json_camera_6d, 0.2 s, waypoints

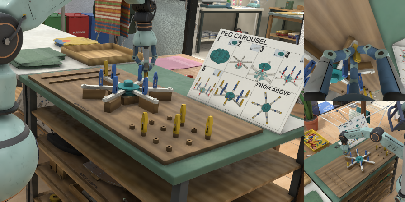R -25 -129 1488, 2 94 33, 92 11 -37, 8, tips 0 -7 144, 13 8 146, -12 6 145. Base. Camera 1302, 8 -94 -32
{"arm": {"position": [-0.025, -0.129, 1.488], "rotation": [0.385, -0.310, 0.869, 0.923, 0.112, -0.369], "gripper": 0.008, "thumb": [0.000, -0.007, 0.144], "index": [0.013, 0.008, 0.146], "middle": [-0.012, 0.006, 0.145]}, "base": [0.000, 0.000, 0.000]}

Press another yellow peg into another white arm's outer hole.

{"arm": {"position": [-0.026, -0.129, 1.489], "rotation": [0.384, -0.306, 0.871, 0.923, 0.114, -0.367], "gripper": 0.000, "thumb": [-0.002, 0.002, 0.139], "index": [-0.008, -0.002, 0.133], "middle": [0.009, -0.001, 0.133]}, "base": [0.000, 0.000, 0.000]}
